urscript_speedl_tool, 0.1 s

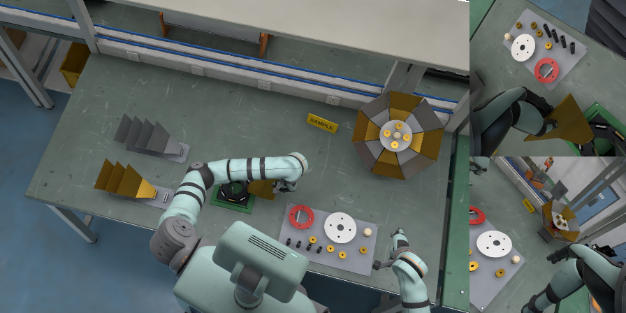R 461 1516 369, 0 100 0, 26 0 96, 81, tips 13 -10 103, 17 85 106, 3 88 105. L 115 1583 603, -62 75 22, -74 -66 14, 0, tips 12 -33 104, 20 -44 105, 5 -45 105. Base. Camera 1718, -1 91 41, 100 1 0

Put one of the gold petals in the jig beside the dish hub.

speedl(in_tool([0.000, 0.000, 0.000, 0.00, 0.00, 0.00]), a=5) # right
rq_move(0) # right
set_thumb([0.000, 0.000, 0.000]) # right
set_index([0.000, 0.000, 0.000]) # right
set_middle([0.000, 0.000, 0.000]) # right
speedl(in_tool([-0.001, -0.012, 0.011, 0.00, 0.00, 0.00]), a=5) # left
rq_move(255) # left
set_thumb([0.000, 0.000, 0.000]) # left
set_index([0.000, 0.000, 0.000]) # left
set_middle([0.000, 0.000, 0.000]) # left
set_base([0.000, 0.000, 0.00])
